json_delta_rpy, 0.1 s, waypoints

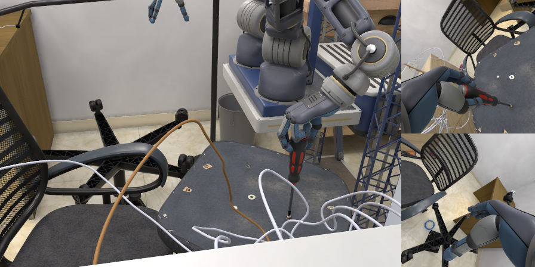R 521 8 951, 0 0 -100, 100 0 0, 81, tips 13 -10 103, 18 89 104, 3 90 105, -11 90 102. L 338 579 853, 4 1 -100, -99 9 -4, 21, tips 13 -21 104, 20 -52 105, 5 -55 105, -8 -36 47. Camera 650 1225 1289, -16 -84 -51, -98 18 1

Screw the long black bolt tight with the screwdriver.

{"right": {"position": {"x": 0.0, "y": 0.4, "z": 0.1}, "rotation": {"roll": 0.0, "pitch": -0.1, "yaw": 0.0}}, "left": {"position": {"x": -2.6, "y": -1.5, "z": 0.0}, "rotation": {"roll": -0.5, "pitch": 0.0, "yaw": -54.0}, "grip": 0.07, "thumb": {"thumb_x": -0.7, "thumb_y": -21.0, "thumb_z": -6.9}, "index": {"index_x": -1.7, "index_y": 4.5, "index_z": -1.1}, "middle": {"middle_x": -0.5, "middle_y": 16.1, "middle_z": -7.2}, "ring": {"ring_x": 0.1, "ring_y": 0.8, "ring_z": 1.0}}}
